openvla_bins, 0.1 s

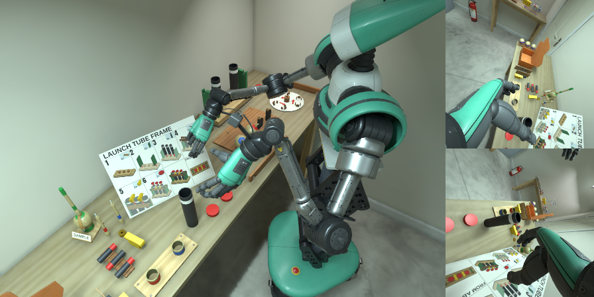R -106 -4 1154, -45 57 69, -21 68 -70, 65, tips 15 6 125, 24 86 125, 6 87 125, -10 40 66, -22 39 60. L -42 60 808, -64 7 77, 27 -91 30, 96, tips 15 12 123, 21 -106 124, 4 -106 125, -13 -107 122, -28 -104 102. Base. Camera 1057, -6 -71 -70

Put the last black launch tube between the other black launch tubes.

125 143 117 130 124 127 174 128 128 128 128 128 128 128 128 128 128 128 128 128 128 128 128 128 128 128 128 128 255 128 128 128 128 128 128 128 128 128 128 128 128 128 128 128 128 128 128
